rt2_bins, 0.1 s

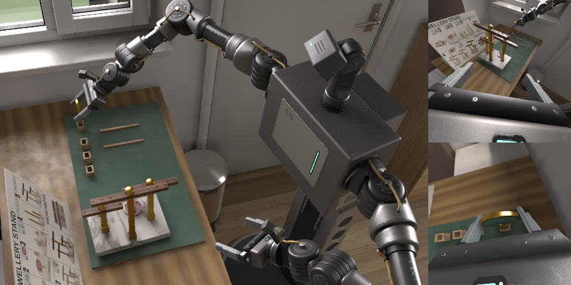R 573 -667 116, 72 -14 -68, -20 -98 0, 70. L 416 140 357, 33 -83 -46, -94 -30 -13, 110. Base. Camera 885 645 1503, -38 -53 -76, -87 49 9

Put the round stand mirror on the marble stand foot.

0 130 138 135 128 128 141 116 128 128 128 128 128 128 0 128 128 128
